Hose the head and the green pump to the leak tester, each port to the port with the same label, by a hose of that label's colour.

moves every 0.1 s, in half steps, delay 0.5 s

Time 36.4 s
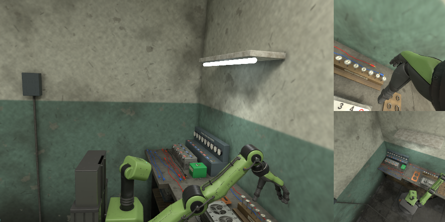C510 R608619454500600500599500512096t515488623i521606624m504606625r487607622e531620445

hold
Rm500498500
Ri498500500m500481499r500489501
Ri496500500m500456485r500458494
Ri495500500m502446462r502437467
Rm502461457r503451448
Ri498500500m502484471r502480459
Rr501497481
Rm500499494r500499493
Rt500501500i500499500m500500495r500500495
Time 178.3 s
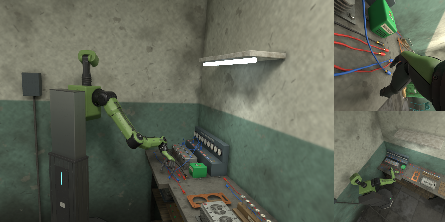C510 R506668612477588458583495445049t515503625i515591625m506543575r490540566e450607590

R503434600502460510500t501510498i501495500
R498438582499472509500t500504499i500496500
R497458557498480507500i500498500
R496482527500490504500t500499500
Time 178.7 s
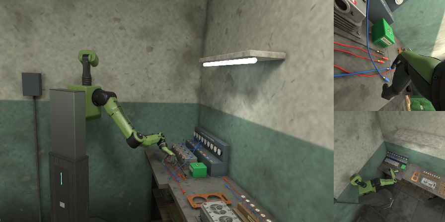C510 R510660621493592460595494470028t517516609i516576608m506543575r490540566e451604585

R497494510t500503500
Rt500501499i500497499m500500499
Rt500506498i501493497m500500497r500501498
Rt500501500i500499500m500501500r500501500 B500500499
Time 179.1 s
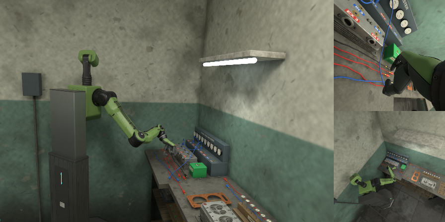C510 R510648638497592460600500492017t517523606i517569608m506543575r490540566e453604592

Ri499503501m500500501r500500501 B503500489
B507500472
B511500457
R502502499 B512500454
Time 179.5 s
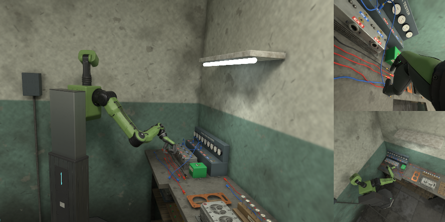C510 R510647639497592460600501493013t517526606i518565607m506543573r490540566e453605593

B510500464
B505500482
R499498503
hold
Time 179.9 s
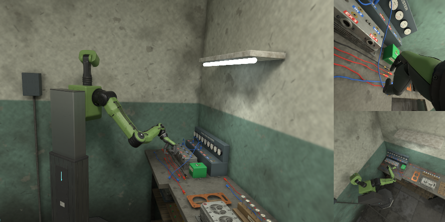C510 R512647630494592460599501487014t517526606i517568608m506543574r490540566e453605588

R498498501
hold
hold
hold
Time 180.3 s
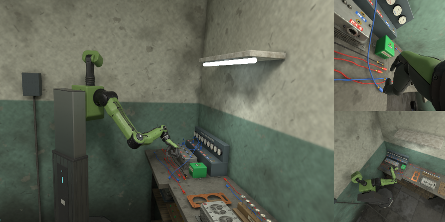C510 R514648622491592461598501480014t517526606i517568608m506543574r490540566e452605584

hold
R500504500
R500516500e500516500
R500534500e500536500
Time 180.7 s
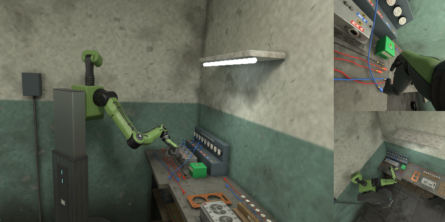C510 R514648622491592461598501480014t517526606i517568608m506543574r490540566e452605584

R499548503e500548500
R501556502e498550501
R499558503e496550501
R498554501e498548501
R498548501e500548500
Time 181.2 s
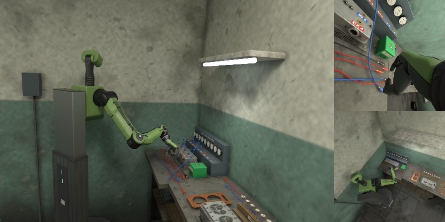C510 R514650622491592461598501480014t517526606i517568608m506543574r490540566e452608584

R501536502e503544501
R501520502e504528500
hold
hold
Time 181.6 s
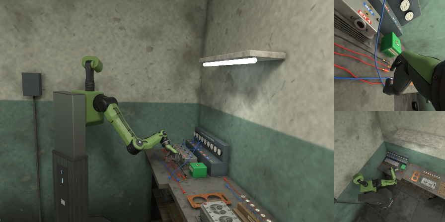C510 R514661622491592461598501480014t517526606i517568608m506543574r490540566e452619584

hold
hold
R496500489497492497500
R490498476493486494500
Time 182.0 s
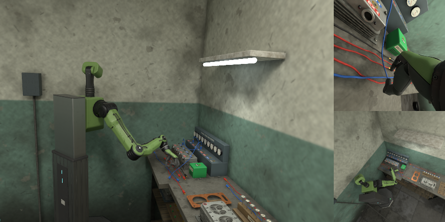C510 R514668623492592461598501480014t517526606i517568608m506543574r490540566e452625584

R489488451486486493500
R489482429480492493500
R490480414474502495500
R488486416474510500500
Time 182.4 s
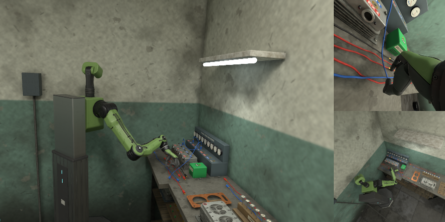C510 R514667622492592461598501481014t517526606i517568608m506543574r490540566e452624583

R493504445483510505500
R497522475494508507500
R497522493
R497512499501502502500
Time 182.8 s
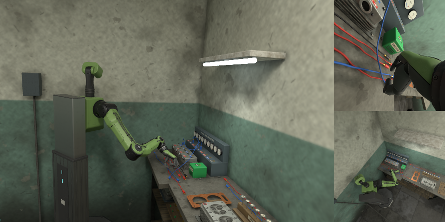C510 R512665611500587450599494489014t517526606i517568608m506543574r490540566e452618571

hold
R500500500
hold
hold
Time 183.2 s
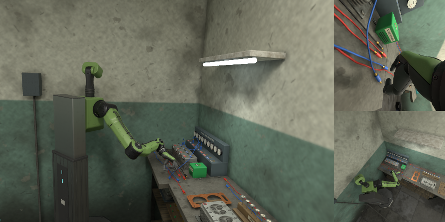C510 R511666601494581442598495483014t517526606i517568608m506543574r490540566e451617569

R498512501501508504500
R496524500504514505500
R494536500506512504500
R496536500505506502500
R498528501505502502500
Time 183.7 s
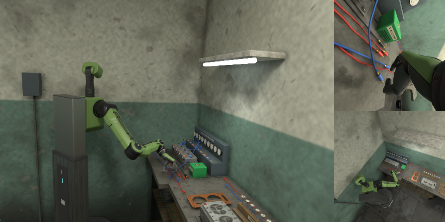C510 R511667601494581442598495483014t517526606i517568608m506543574r490540566e451617569

R498516501
R493508503503500501500
R484504504
R481502505
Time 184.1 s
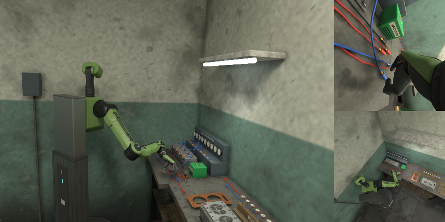C510 R509672601488583445597498476014t517526606i517568608m506543574r490540566e449621572

R481504505503500501500
R486506503
R494506500
hold
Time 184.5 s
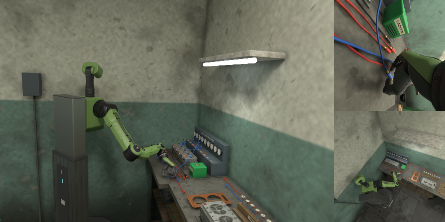C510 R509676601487584447597500475014t517526606i517568608m506543574r490540566e448622572

hold
hold
R501500504501500502500
R501500508t501504500i501496500
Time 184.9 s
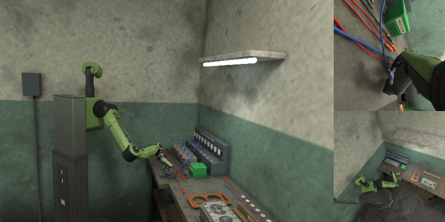C510 R505677602486584448597500475015t517526606i517568608m506543574r490540566e447622572

Rt501505500i501495500
Ri501495500
R500500500i500495500
Rt500501500i500495500
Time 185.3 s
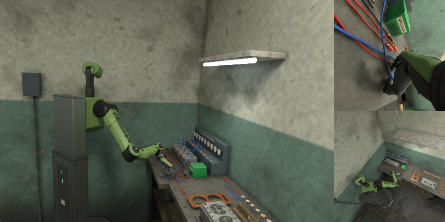C510 R505677602486584448597501475015t517526606i517568608m506543574r490540566e447622572

Rt500502500i500495500
Rt500503500i501495500
Ri500500501
Rt501508495i502492495m500500499r500500498
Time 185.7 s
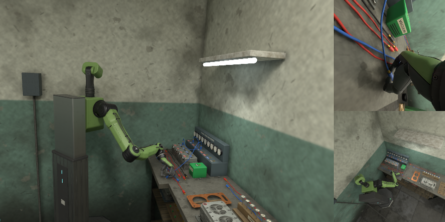C510 R505677603485584448597501475007t518531606i518562608m506543574r490540566e447623573

Rt502518489i503483488m500500497r500500497
Rt503521487i504480486r500500497
Rt502516491i502485490m500500497r500500497
Rt502511494i502489493m500500497r500500497
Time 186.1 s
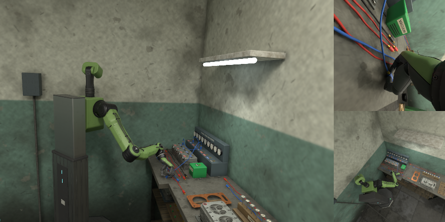C510 R506677603486584448597501475003t517532607i518558608m507543574r490540566e447623573

Rt501509496i501490495m500500497r500500497
Rt502511494i499488493m500500497r500500497
Rt503516492i497485492m500500497r500501497
Rt502512494i502487493m500500497r500501497
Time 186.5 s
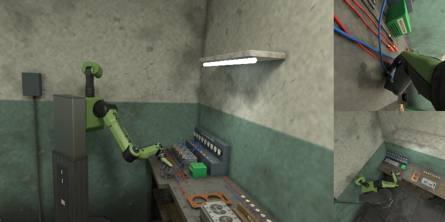C510 R506677603486584448597501475001t517534605i519557607m507543571r490540563e447623573

Rm500500497
R500498500t502514492i503486491r500501498
R500488500t501509495i502490494m500501498
R499480498497500499500t501507497i502492496r500501499
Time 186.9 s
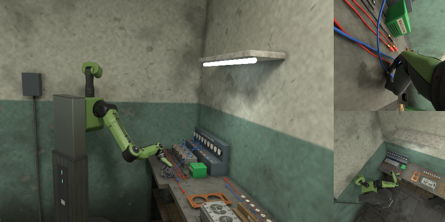C510 R506677603485584448597501475001t517535606i518557607m507543567r490541559e447623573

R496486495t501506497m500501499r500501499
R493500492499500498500i501493496m500501499
R493512492t501506497
R496516495501500502500t501505497i501494497
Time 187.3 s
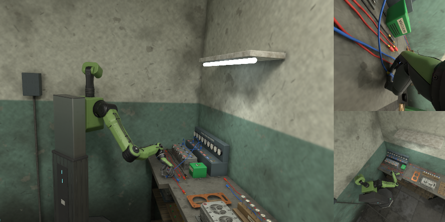C510 R506676603486584448597501475001t517534606i518557608m507544564r490542556e447623573

hold
R501504502i501494497
Ri501493497
Rt501505498i501494497
